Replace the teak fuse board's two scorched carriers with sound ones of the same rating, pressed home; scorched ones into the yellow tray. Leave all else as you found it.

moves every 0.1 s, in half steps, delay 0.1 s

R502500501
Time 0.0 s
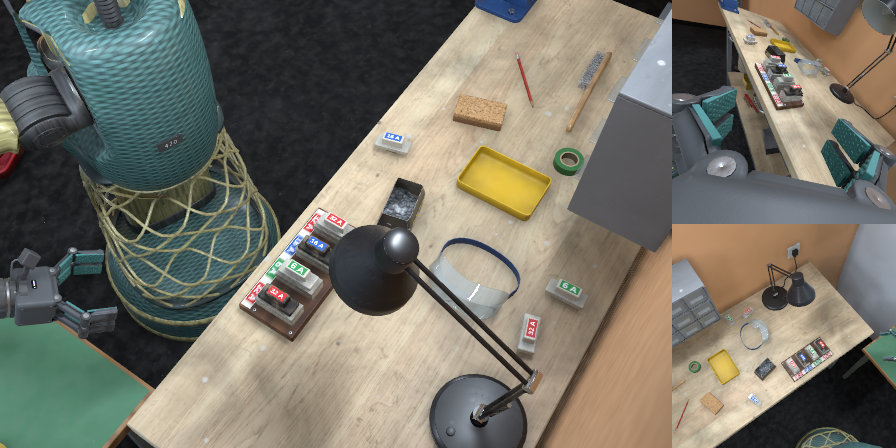C558 R391769388586541529536490407112e233755422

B500500506
B500500521
B500500538
R506500501 B500500547
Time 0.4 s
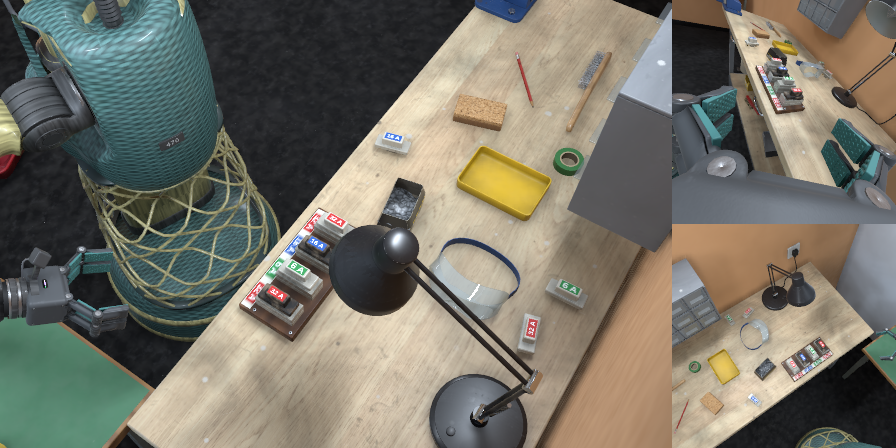C558 R398769389585541533540490409112e237756418

B500500545
B500500533
B500500515
R496498500
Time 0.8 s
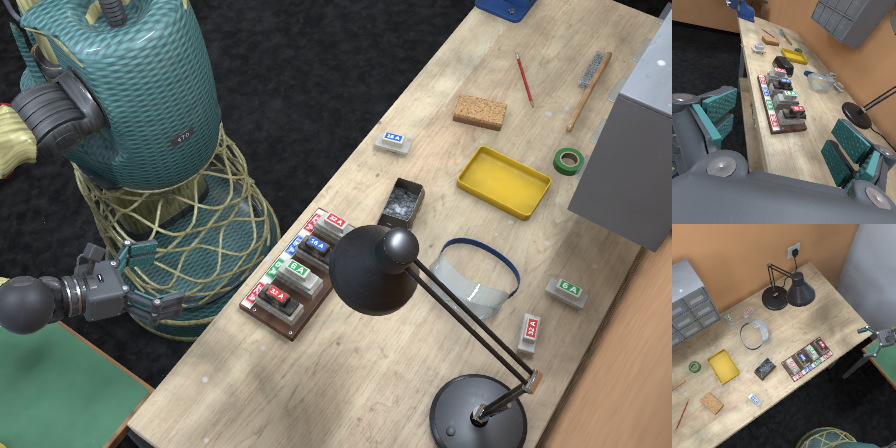C558 R417769394581541542550490414112e255755402

hold
hold
hold
hold
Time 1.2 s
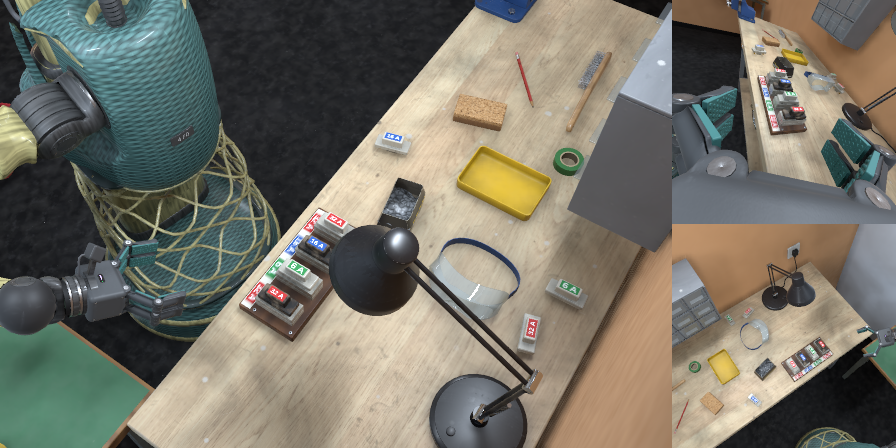C558 R416769394581541542550490414112e255755402

hold
R502498501
R505494503
R510488506501502498500
R518480508503502495500
R525472513504504493500
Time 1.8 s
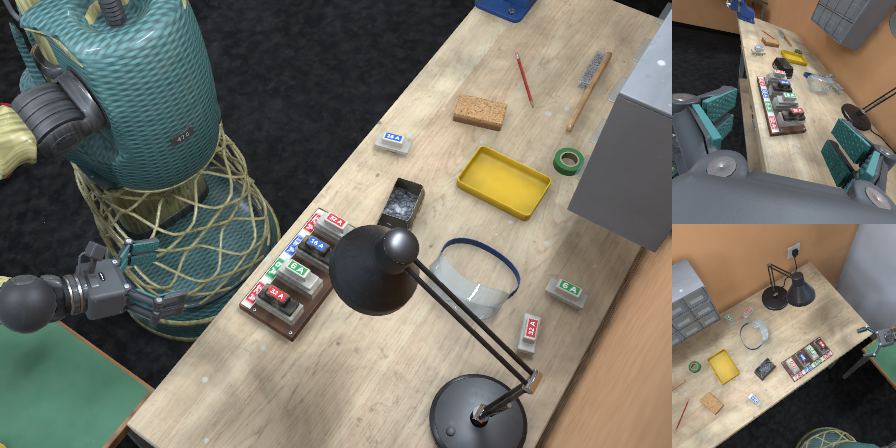C558 R417767394581541542550490414112e255754402

R531466514504506493500e513468501
R538460518507506492500e519460500
R544456519508506491500e524458498
R552452519509510489500e526454499
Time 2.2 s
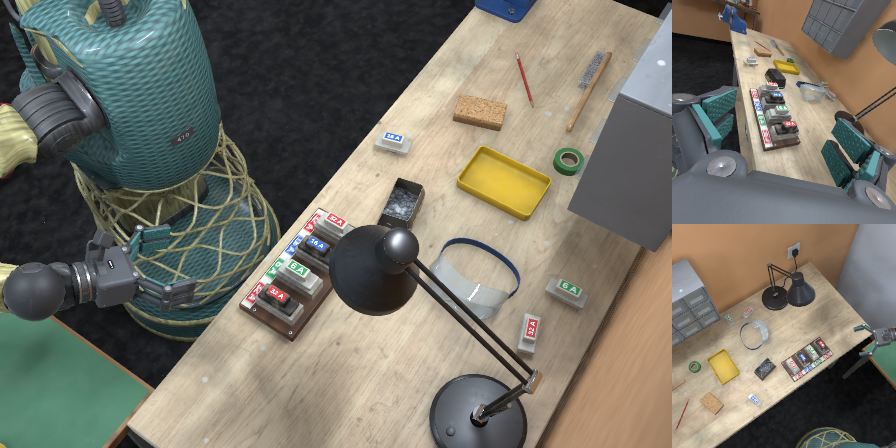C558 R424760397585535541546491412112e259748402

R555450521509512489500e530448501
R558448523511512490500e534444501
R563450523512514491500e539446500
R566454523512518491500e543444502
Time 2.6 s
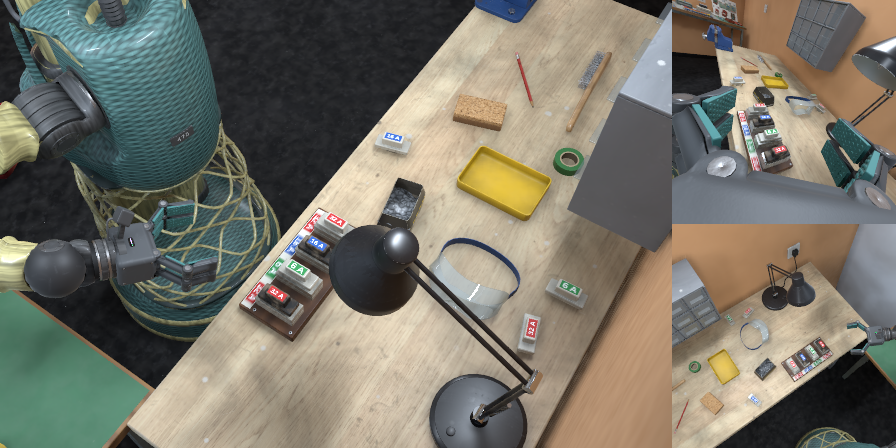C558 R436750401590526536539494408112e266736402

R567460521513520494500e546442504
R570464523513522494500e553440505
R571472521514522496500e554440506
R569482520513524501500e558440509
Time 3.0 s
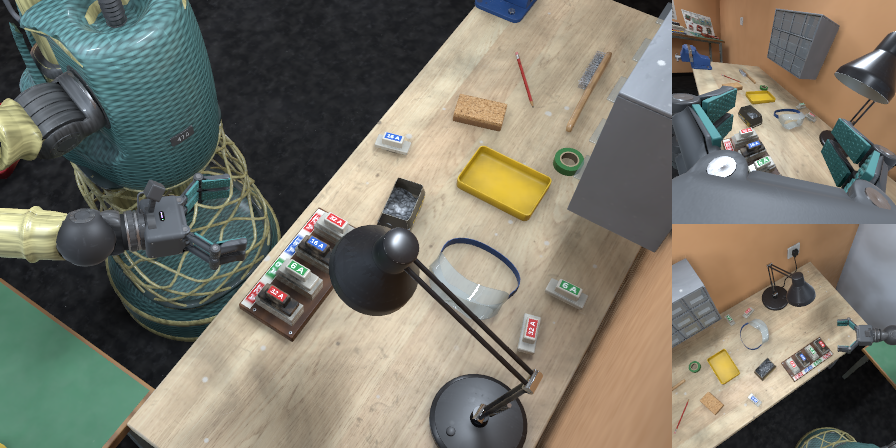C558 R450741406595519525525502403112e276722403

R568492519512526503500e561440511
R565502520510528506500
R561516519510528511500
R555526521509528512500e569450513
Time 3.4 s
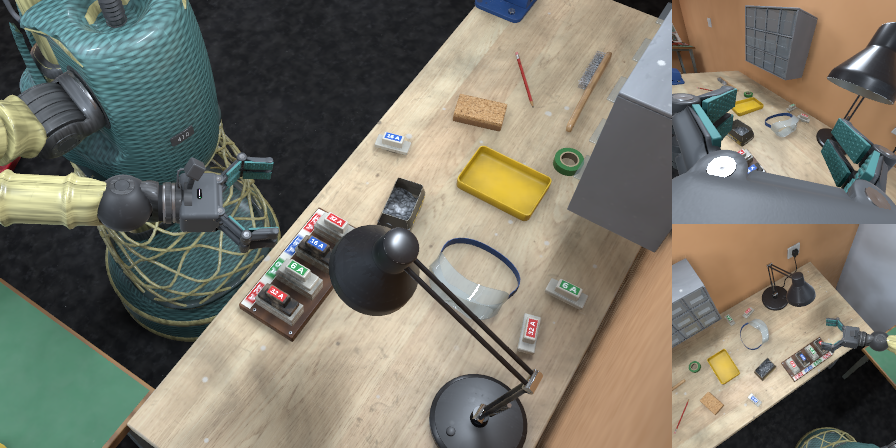C558 R465739410598520509506512401112e290708406

R549534520508530514500e571454514
R540542519506528517500e569454520
R532548521505528519500e570454523
R525554521504526521500e569458525
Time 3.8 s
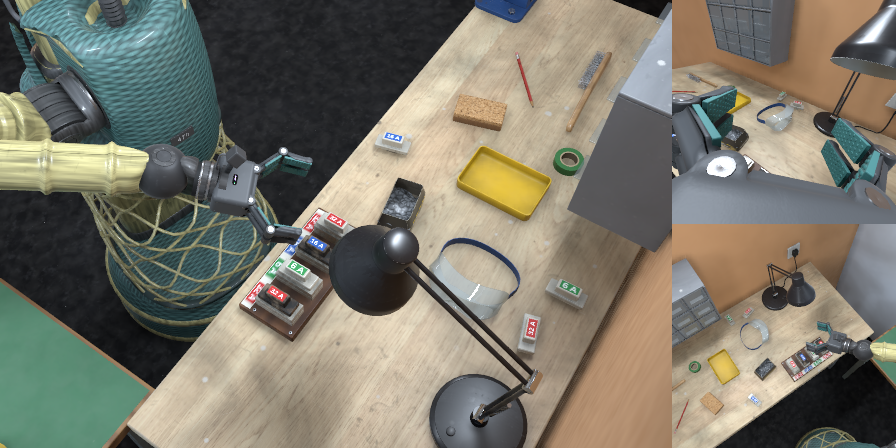C558 R476747414594533488481517403112e309695411

R516556524503524523500e566460525
R510556522502524524500e564464526
R503554523500522523500e562468525
R498554522500520523500e557472525
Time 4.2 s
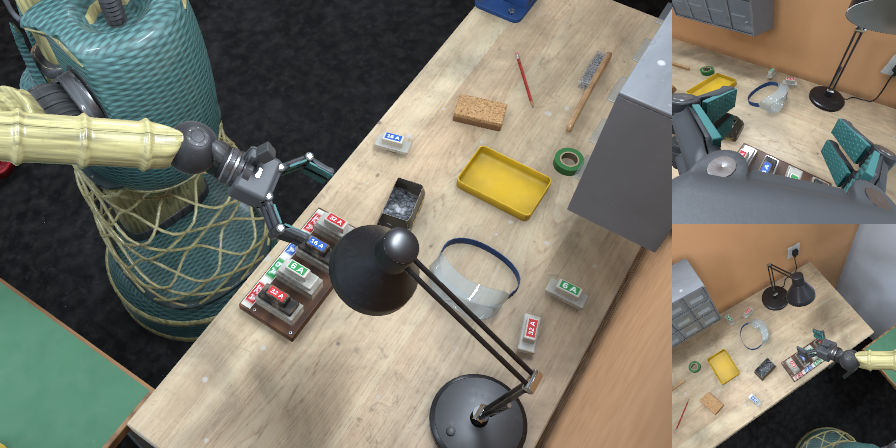C558 R479758418585547474463515408112e320689415

R494550522500518523500e553476524
R491546520498516522500e547480523
R491540520498512520500e542482520
R490534517500510516500e536484517
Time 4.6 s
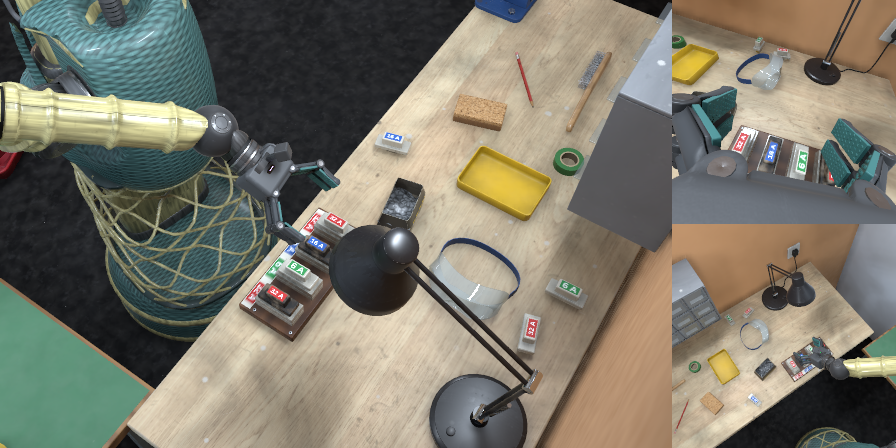C558 R478769423571559463449507414112e331684419

R491526511499510513500e527488514
R492520509498506511500e522494510
R494512506500504507500e512496507
R498504503e507496504
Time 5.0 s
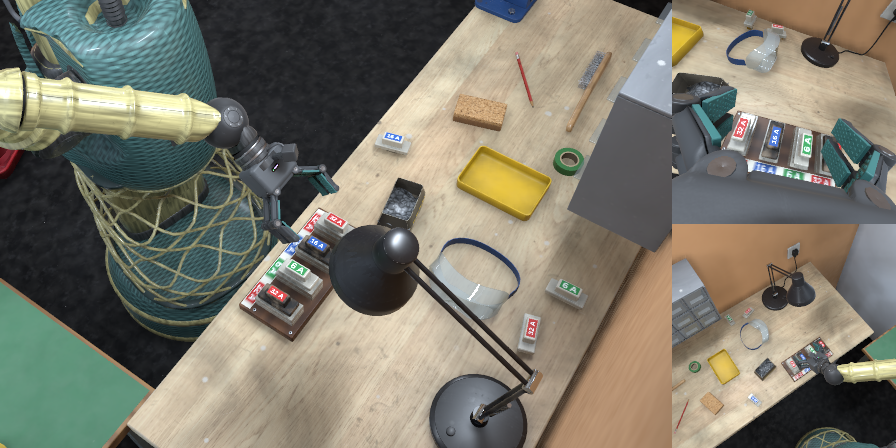C558 R476775426562566458443501418112e337681422

R499502502e503498502
Re502500501
hold
hold
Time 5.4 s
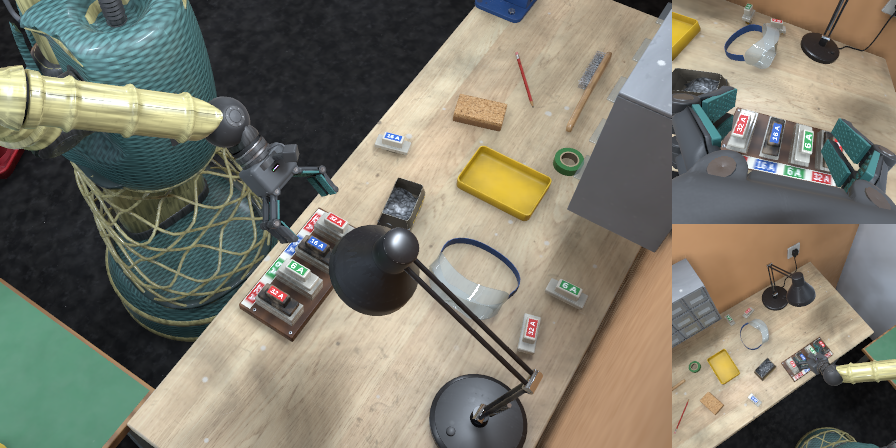C558 R476776426561567458443500418112e338681423

hold
hold
R502498501
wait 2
R504516500499500502460
R508532495499500502460
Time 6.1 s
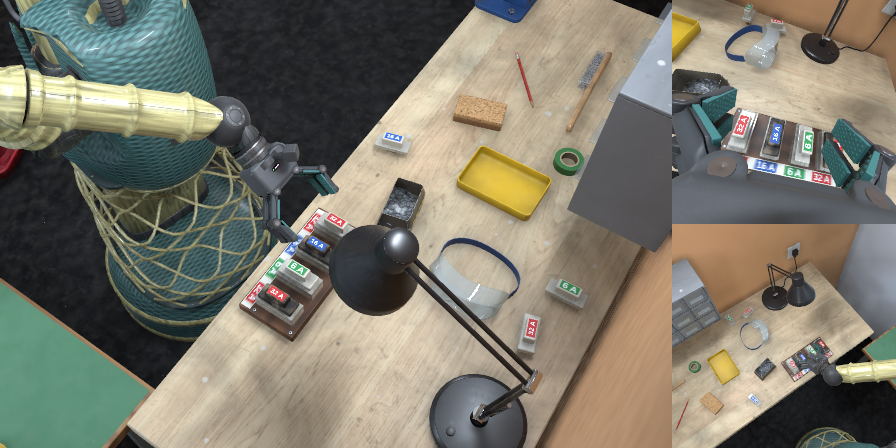C558 R476776426561567458443500418112e339681423

R511544493498500499460
R511548493498500499460
R509548493500500500480
R506544497
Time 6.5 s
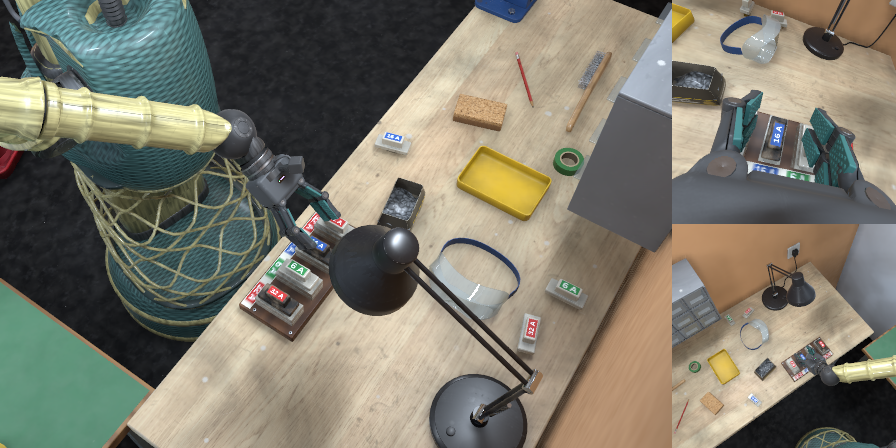C558 R478786425561567457443499418052e346684419

R503538499
R500530500
R500516500
hold
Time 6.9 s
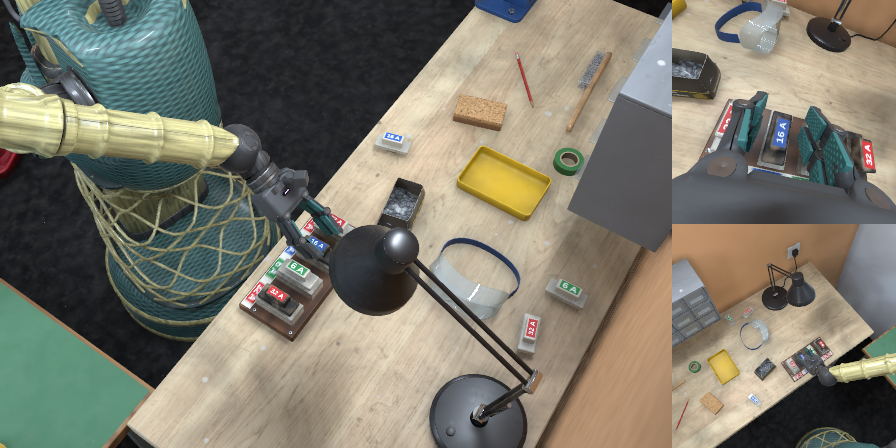C558 R479793424561567457443500418052e350687416

hold
R502498501500500500461
hold
hold
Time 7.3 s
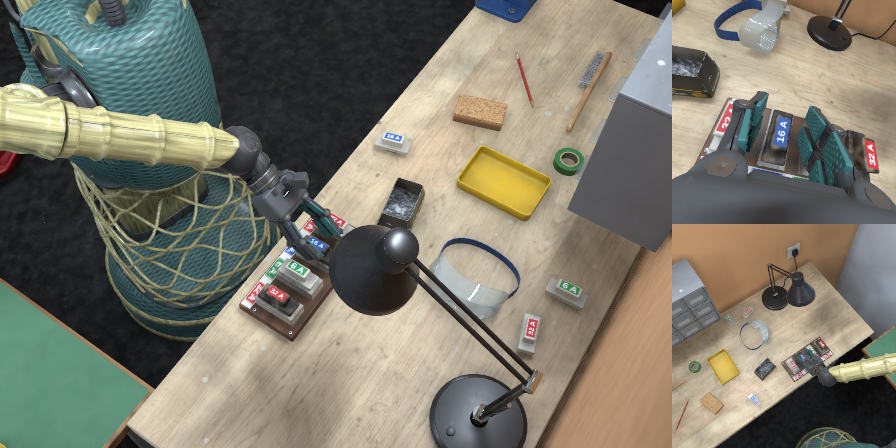C558 R479793424561567457443500418035e350687416

R499500502
hold
R502500504
hold
hold
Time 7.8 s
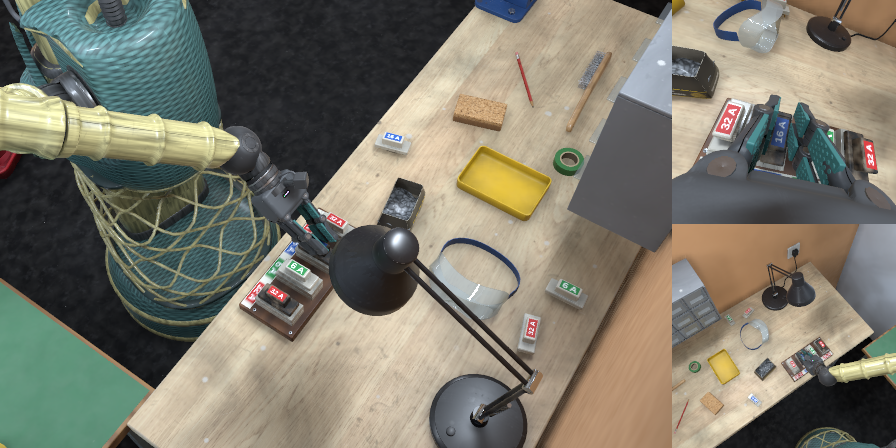C558 R479793424561567457443499418021e350687416

R501494503
R501484503
R501468503
R501452505
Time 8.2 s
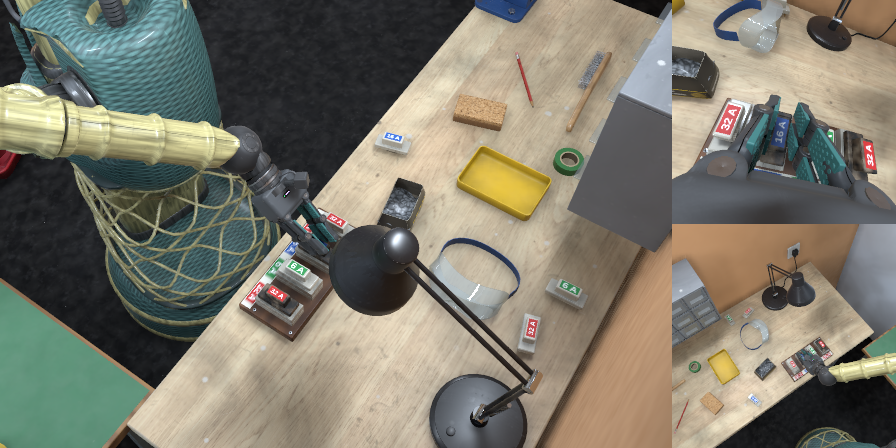C558 R479791424560568457443499418021e349686417

R503440506
R512444507
R530456516
R549474531
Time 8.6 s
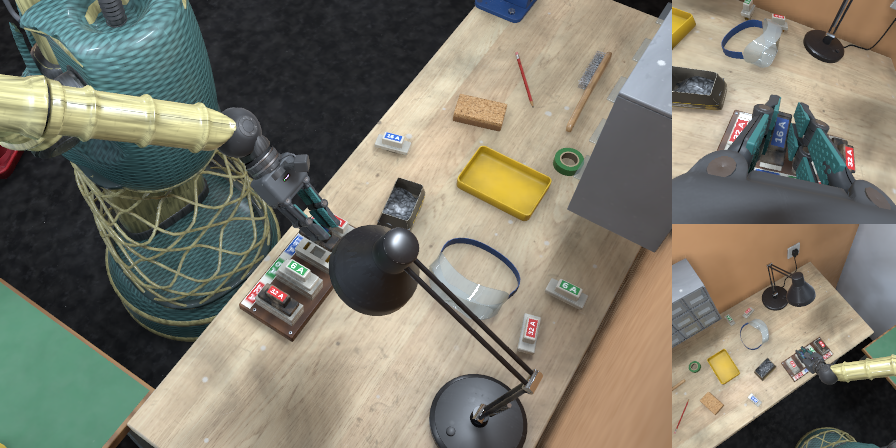C558 R481781425561567457443500418021e345683421

R573490545
R587500554
R594504558
R592502557
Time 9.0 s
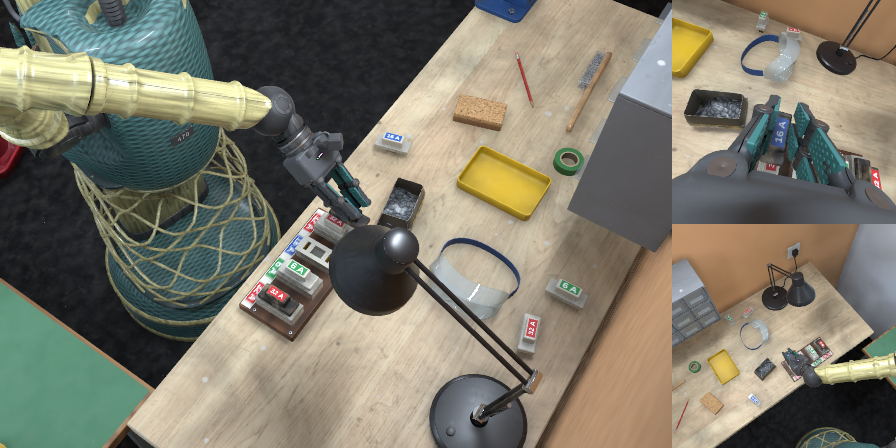C558 R497779435560567457442499418021e360680428

R593504559
R594504558
R594506558498498499500
R593508559498496499500e587518545
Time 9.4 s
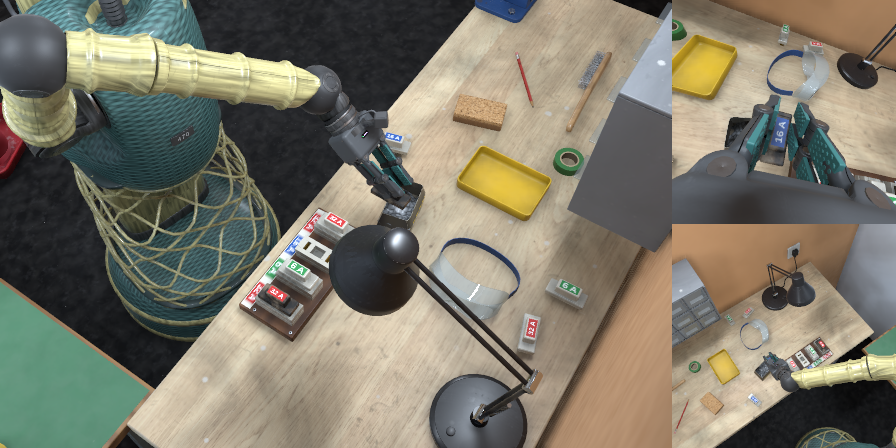C558 R517780448560567457442499418021e381682436

R591510558e586522544
R592510557e584526543
R592510557e582532542
R591512554e580536542
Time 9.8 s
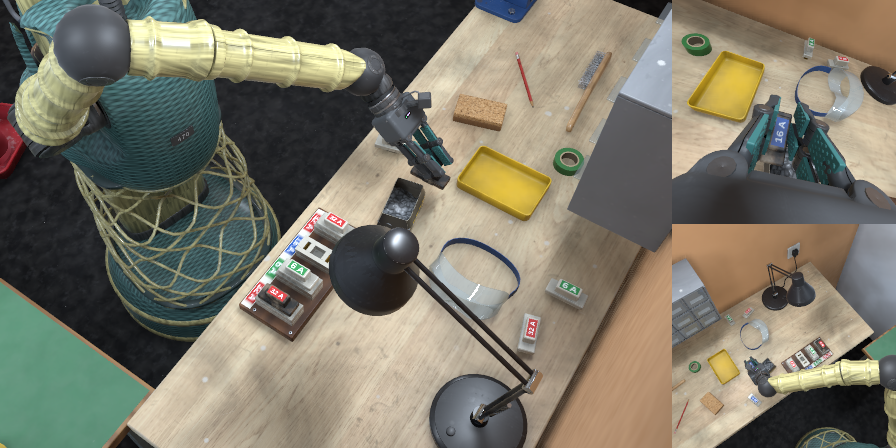C558 R538783461560567457443499418021e401687446

R591512554e580538542
R591514554e579542544
R585514553501498498500e571542542
R576512547e563552523
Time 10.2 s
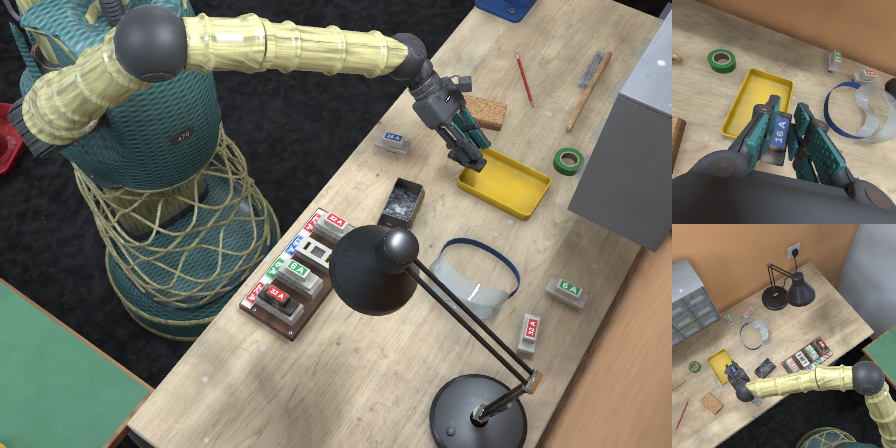C558 R558786473560567458444499417021e419696455

R560506536e552556498
R544506524e539544497
R529504515e524530498
R516502512e516522493
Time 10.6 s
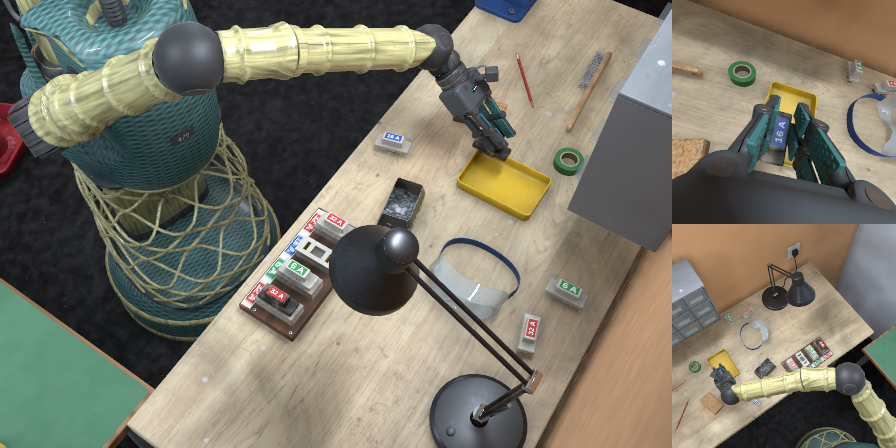C558 R570788480561567458444499417021e432708458

R507500504e509512493
Re502504497
hold
hold
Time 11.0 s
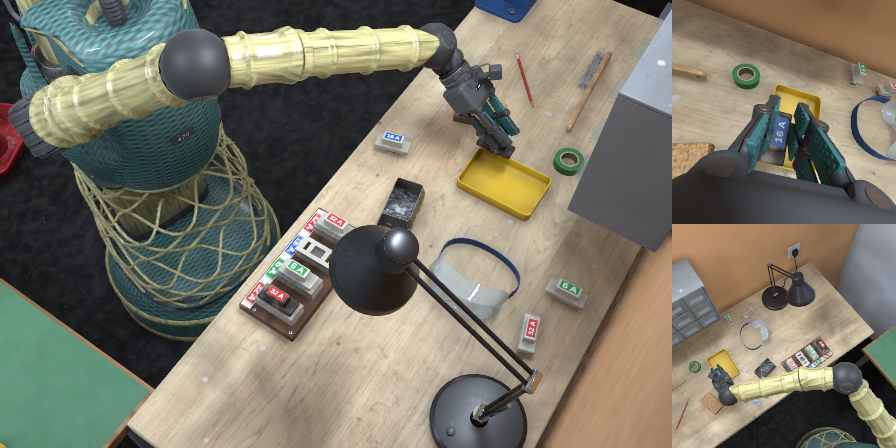C558 R571788481561567458444499417021e433710457

R508512491
R516528481500502500500
R519546476e522534487
R515554479500502500500e526550469
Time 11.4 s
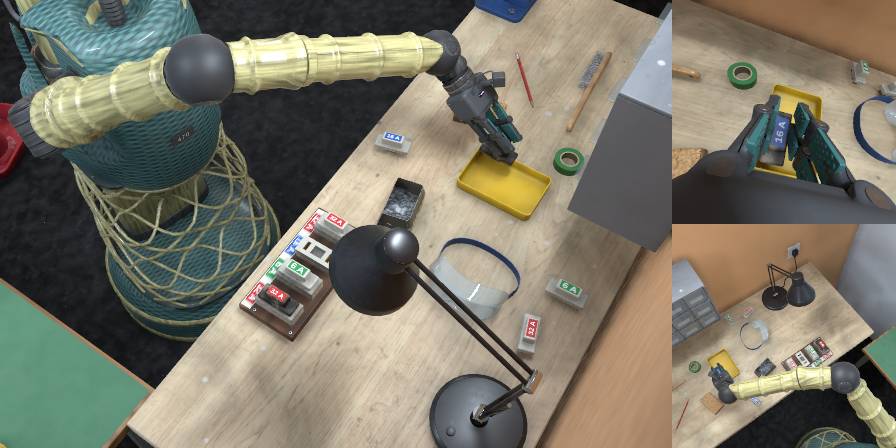C558 R574792478561567458443499418021e435712457

R507548488e521546473
R503536495498502499515e512526488
R500518500498500499500e505510499
R499504502
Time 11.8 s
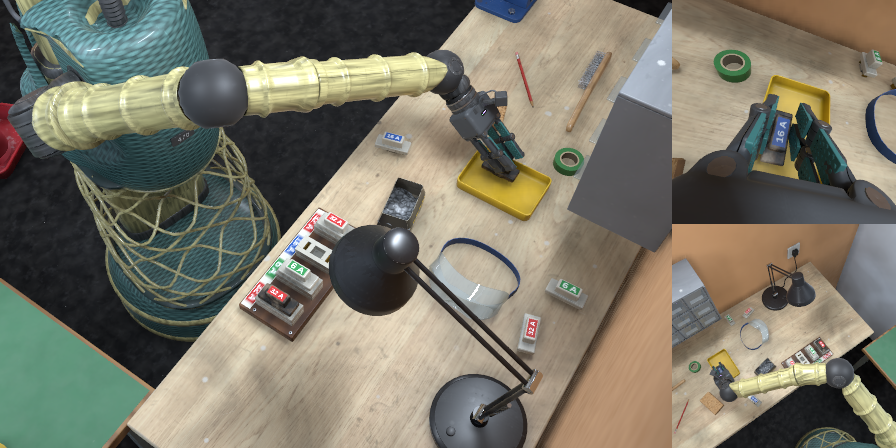C558 R575802476561567457443499418036e439721452

hold
hold
hold
R499484502
R496468502
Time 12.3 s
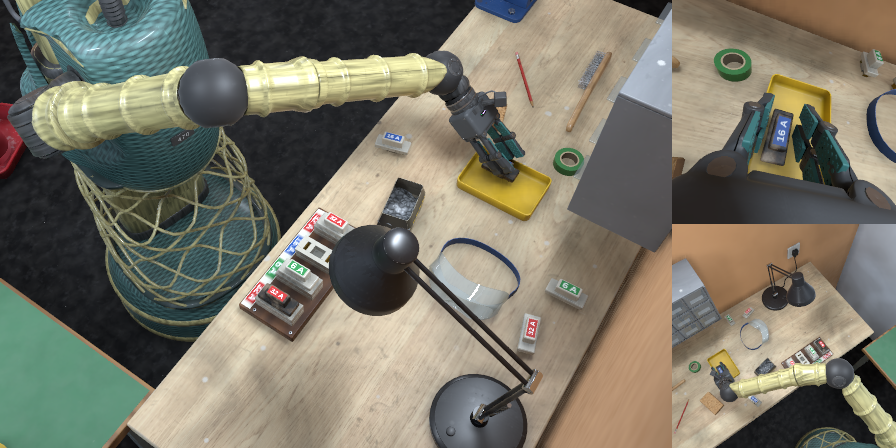C558 R575802476561567457443499418036e439721452

R483460506500498500500
R465466512500496500503
R444476520500494500500
R423484531500490500506
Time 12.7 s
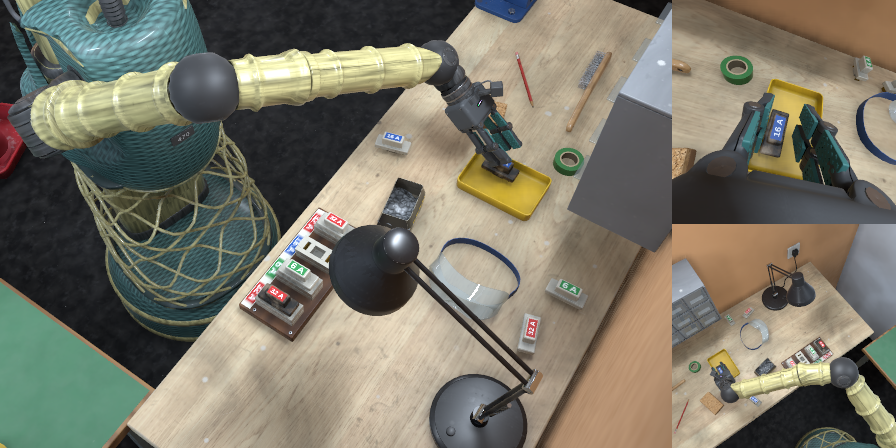C558 R571795477561567458444499417037e435716451

R412490534500488500500
R410492535500488500500
R409494537500488500503
R406498537500488500505
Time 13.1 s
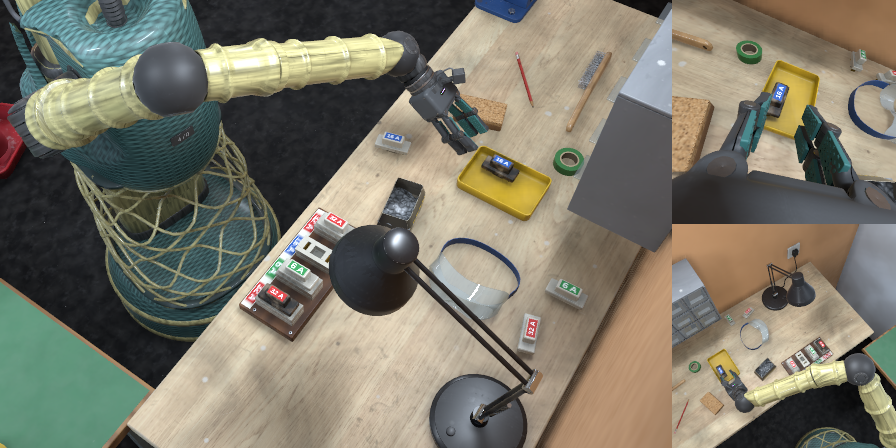C558 R551792486566566464452499412045e421703445

R404500536500488500500
R407502536502488501500e452464488
R418504533501490503500e458470492
R429504530499490502504
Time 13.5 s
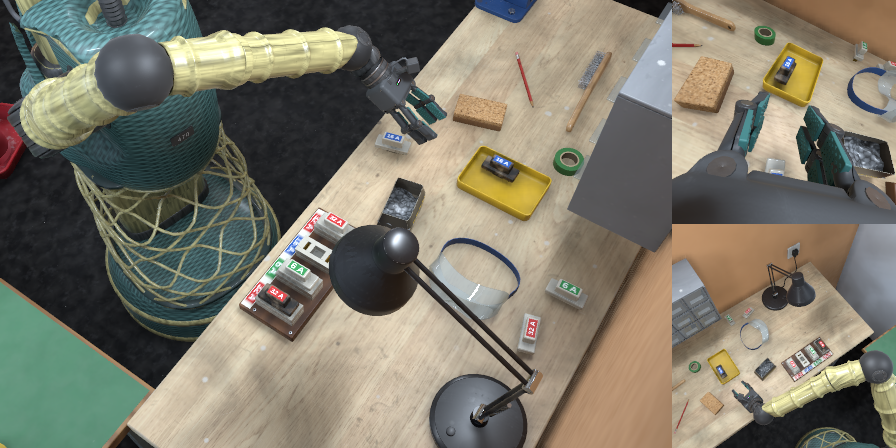C558 R533791492569565469459500409048e412697442

R443504522
R458504517502496501500
R472502512500496500500
R485502505
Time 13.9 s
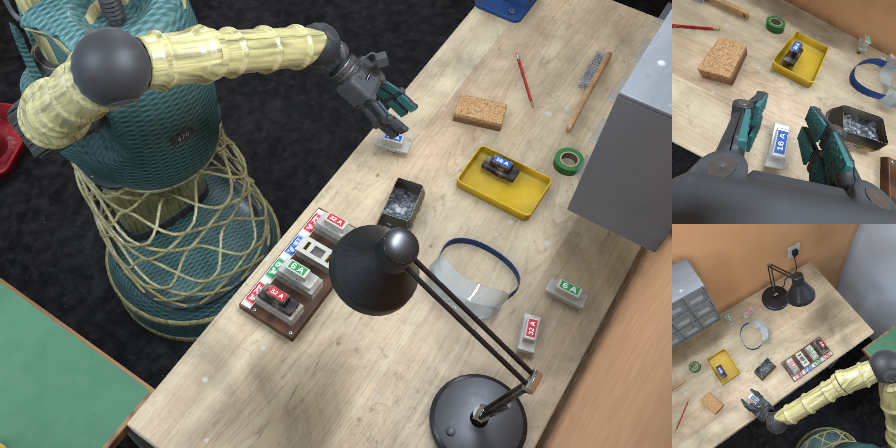C558 R520792498571565473464500407052e406693441

R492502502
hold
hold
hold
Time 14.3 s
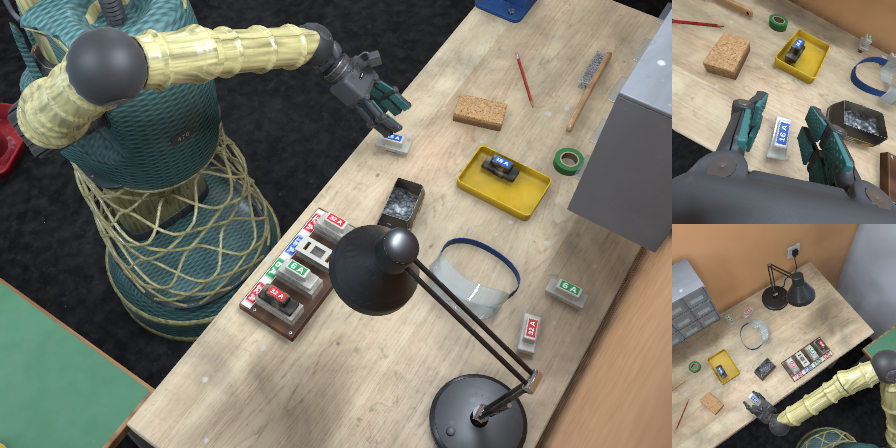C558 R518792498571565473465499406052e405692440

R503510495
R506524490
R508536486
R507540488
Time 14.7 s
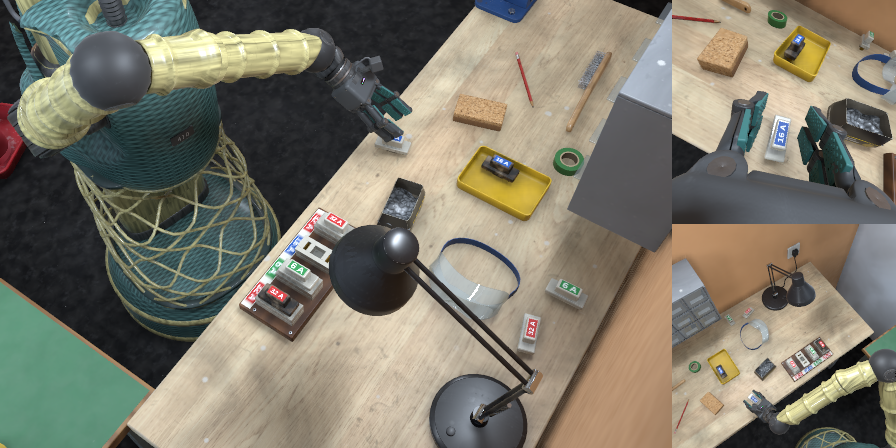C558 R519797496571565473465499406052e407695439

R502536492
R500526496
R500512500
R499504502
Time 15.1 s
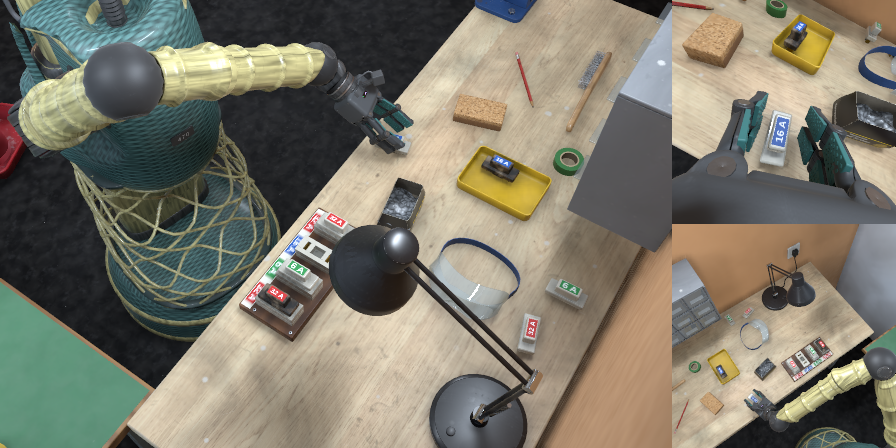C558 R519803495571565473465499406052e410698438

hold
R500500500502500501461
hold
hold
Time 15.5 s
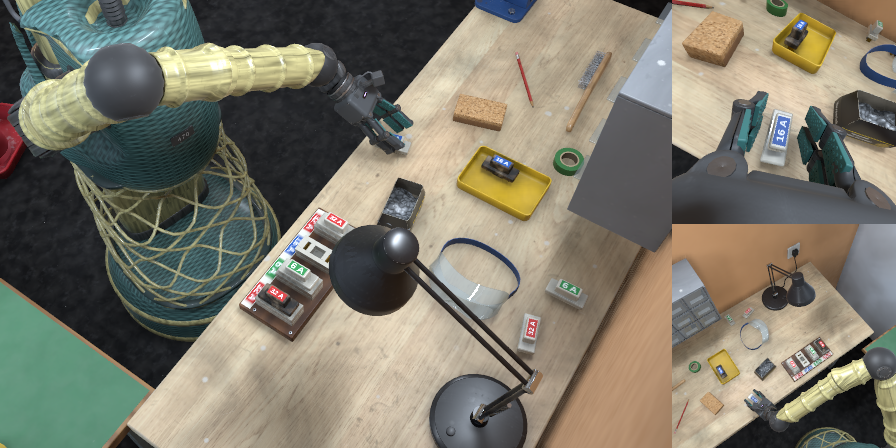C558 R519803495571565474465500406045e410698438

hold
hold
hold
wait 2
R498482499
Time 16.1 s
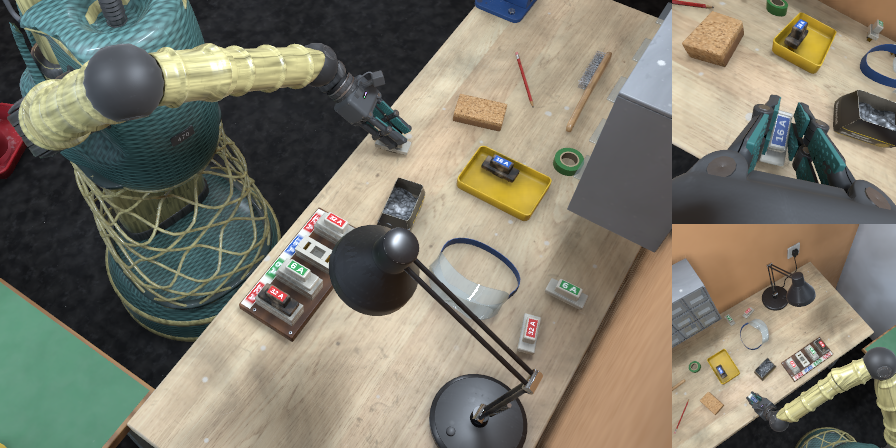C558 R519803495571566474465500406021e410698438

R496464495
R487456478500502500500
R476458458498506499500
R463460436498508499500
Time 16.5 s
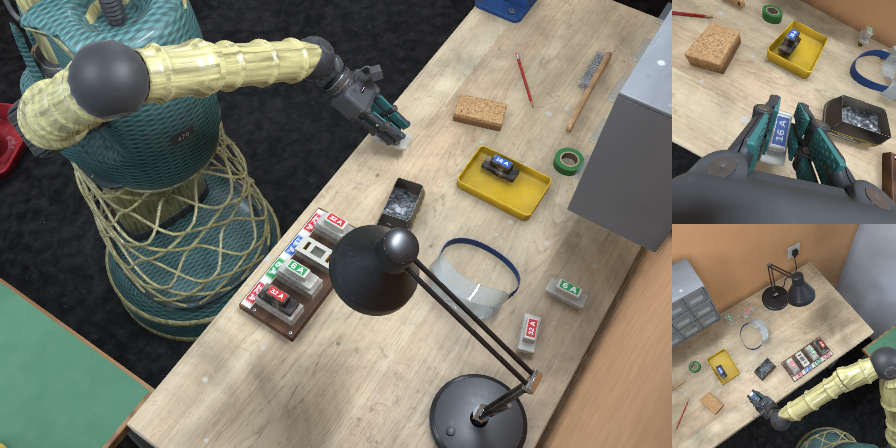C558 R517796492571565473464500407021e405695437

R453460421500508500500
R450460415500508500500e415478459
R450462415500510500500
R450464412499510502500
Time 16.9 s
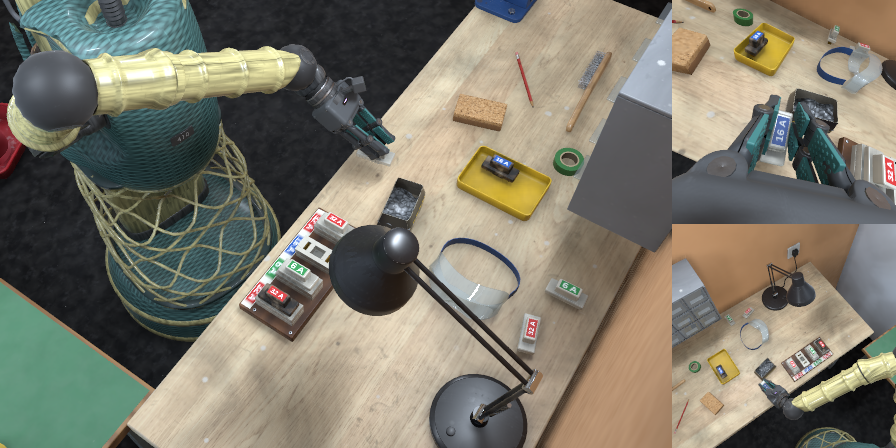C558 R507787475569565469459500409021e389691428

R449470409499510502500
R447476408498510499500
R447480408498510499500
R447484408500512500500
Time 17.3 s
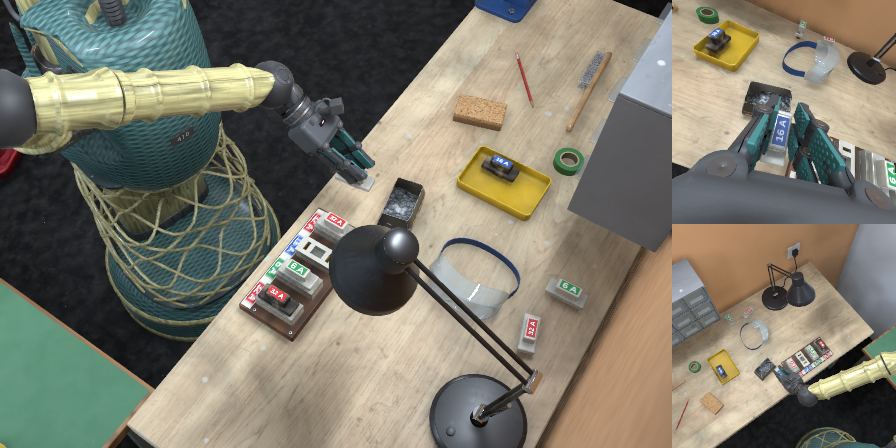C558 R495781453567564463452500412021e365690416

R445492407500512500500
R447496408498510499500
R450498412498510499500
R458508429499508502500
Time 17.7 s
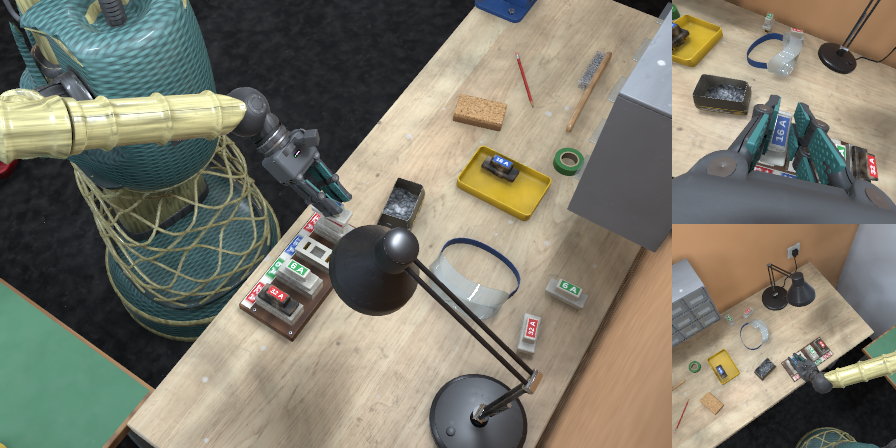C558 R484780435565564458446500416021e352692410

R470520448499506502500
R483534469
R492540486500502500500
R498532496
